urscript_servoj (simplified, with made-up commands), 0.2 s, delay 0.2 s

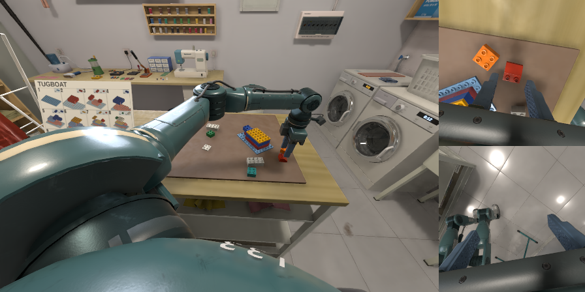R joints 29 105 -10 120 -69 100 -153, 301 -413 229, 0 0 -100, 0 -100 0, 110. L joints 88 26 -92 64 89 -87 -14, 583 176 64, -1 1 -100, -80 -61 0, 44. Torso joints 407. Base. Head 45 41. Camera 89 59 463, 53 53 -66, 71 -71 0
right: servoj([0.5054, 1.8271, -0.1726, 2.0933, -1.1985, 1.7481, -2.6728])
right: rq_move(0)
left: servoj([1.5336, 0.4458, -1.6064, 1.1172, 1.5595, -1.5220, -0.2467])
left: rq_move(154)
set_torso([0.407])
set_base([0.000, 0.000, 0.0000])
set_head([0.7840, 0.7190])

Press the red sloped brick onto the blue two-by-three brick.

right: servoj([0.5042, 1.8268, -0.1713, 2.0931, -1.1986, 1.7483, -2.6726])
left: servoj([1.5191, 0.4448, -1.6083, 1.1187, 1.5508, -1.5086, -0.2564])
